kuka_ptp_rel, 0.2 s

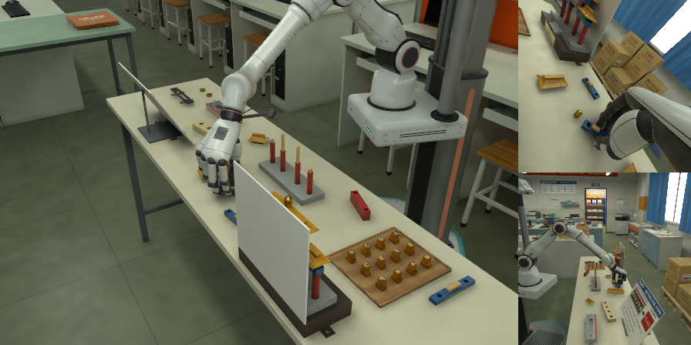R joints -18 41 90 43 30 -85, 690 307 22, 0 -1 -100, 60 80 -1, 15, tips 21 46 177, 34 82 178, 9 82 178, -14 57 91, -30 56 82. Torso joints 476. Base. Camera 788 1483 781, -14 -84 -52, -98 18 -2

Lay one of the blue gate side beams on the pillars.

PTP_REL {A1 0.00, A2 -0.76, A3 0.09, A4 -1.16, A5 0.46, A6 1.03}
GRIP(0.2)
SET_thumb({thumb_x 0.9, thumb_y 1.8, thumb_z -0.5})
SET_index({index_x -0.1, index_y -1.4, index_z -0.7})
SET_ring({ring_x 0.1, ring_y -0.1, ring_z -2.7})
SET_little({little_x 0.0, little_y 1.1, little_z -2.7})
